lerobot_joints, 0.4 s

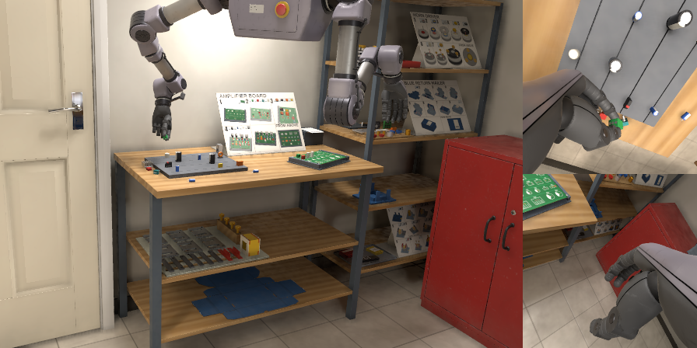R joints -15 3 140 0 -100 0, 313 -287 283, -21 -5 -98, 98 0 -21, 60, tips 15 9 125, 24 84 126, 5 84 125, -14 85 122, -36 84 110. L joints -43 62 91 79 -70 27, 61 520 130, -73 -52 -43, -36 -24 90, 0, tips 15 -36 124, 21 -56 125, 5 -45 63, -12 -43 55, -28 -41 51. Torso joints 659. Base. Camera -1489 -810 564, 84 48 -27, 51 -86 6
{"right_j1.pos": -15.0, "right_j2.pos": 2.9, "right_j3.pos": 139.9, "right_j4.pos": -0.3, "right_j5.pos": -100.0, "right_j6.pos": 0.0, "right_grip.pos": 63, "right_thumb_x.pos": 15.3, "right_thumb_y.pos": 9.2, "right_thumb_z.pos": 124.6, "right_index_x.pos": 23.9, "right_index_y.pos": 84.2, "right_index_z.pos": 125.7, "right_middle_x.pos": 5.0, "right_middle_y.pos": 84.2, "right_middle_z.pos": 125.3, "right_ring_x.pos": -14.2, "right_ring_y.pos": 84.8, "right_ring_z.pos": 121.7, "right_little_x.pos": -35.9, "right_little_y.pos": 84.4, "right_little_z.pos": 109.5, "left_j1.pos": -43.2, "left_j2.pos": 62.1, "left_j3.pos": 90.9, "left_j4.pos": 78.8, "left_j5.pos": -70.3, "left_j6.pos": 26.7, "left_grip.pos": 0, "left_thumb_x.pos": 14.7, "left_thumb_y.pos": -36.4, "left_thumb_z.pos": 124.2, "left_index_x.pos": 21.3, "left_index_y.pos": -56.3, "left_index_z.pos": 125.2, "left_middle_x.pos": 5.0, "left_middle_y.pos": -44.8, "left_middle_z.pos": 62.6, "left_ring_x.pos": -11.8, "left_ring_y.pos": -43.0, "left_ring_z.pos": 55.5, "left_little_x.pos": -27.8, "left_little_y.pos": -40.6, "left_little_z.pos": 50.9, "t1.pos": 658.5, "forward.pos": 0.0, "left.pos": 0.0, "turn_left.pos": 0.0}

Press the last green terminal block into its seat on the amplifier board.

{"right_j1.pos": -14.9, "right_j2.pos": 2.7, "right_j3.pos": 139.9, "right_j4.pos": -0.4, "right_j5.pos": -100.0, "right_j6.pos": -0.2, "right_grip.pos": 63, "right_thumb_x.pos": 15.4, "right_thumb_y.pos": 8.8, "right_thumb_z.pos": 124.5, "right_index_x.pos": 24.0, "right_index_y.pos": 84.4, "right_index_z.pos": 125.7, "right_middle_x.pos": 5.0, "right_middle_y.pos": 83.7, "right_middle_z.pos": 125.3, "right_ring_x.pos": -14.6, "right_ring_y.pos": 85.5, "right_ring_z.pos": 121.7, "right_little_x.pos": -35.8, "right_little_y.pos": 84.3, "right_little_z.pos": 109.7, "left_j1.pos": -43.1, "left_j2.pos": 62.0, "left_j3.pos": 90.9, "left_j4.pos": 78.7, "left_j5.pos": -70.4, "left_j6.pos": 26.7, "left_grip.pos": 0, "left_thumb_x.pos": 19.8, "left_thumb_y.pos": -56.5, "left_thumb_z.pos": 116.6, "left_index_x.pos": 19.3, "left_index_y.pos": -37.6, "left_index_z.pos": 116.5, "left_middle_x.pos": 5.0, "left_middle_y.pos": -44.8, "left_middle_z.pos": 62.5, "left_ring_x.pos": -11.6, "left_ring_y.pos": -42.7, "left_ring_z.pos": 55.7, "left_little_x.pos": -27.7, "left_little_y.pos": -40.7, "left_little_z.pos": 50.9, "t1.pos": 658.5, "forward.pos": 0.0, "left.pos": 0.0, "turn_left.pos": -5.0}
